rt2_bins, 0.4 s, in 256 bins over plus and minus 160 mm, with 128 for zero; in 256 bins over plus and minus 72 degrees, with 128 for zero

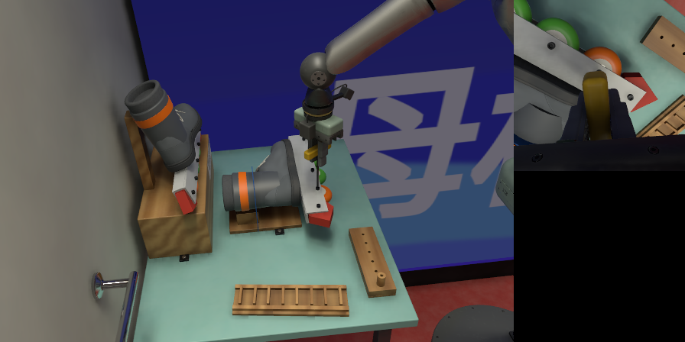R 579 -101 206, 0 0 -100, -59 81 0, 17. Base. Camera 750 792 833, -2 -81 -58, -99 8 -7

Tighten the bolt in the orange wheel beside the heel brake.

0 127 128 129 128 128 207 255 128 128 128
